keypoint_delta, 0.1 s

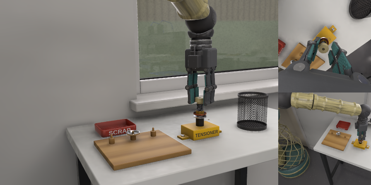R 181 171 822, 1 100 0, 77 -1 -63, 37. Base. Camera 1222, -1 18 98, 100 4 0

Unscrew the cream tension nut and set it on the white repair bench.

R497499501501500500501499500 B500500500
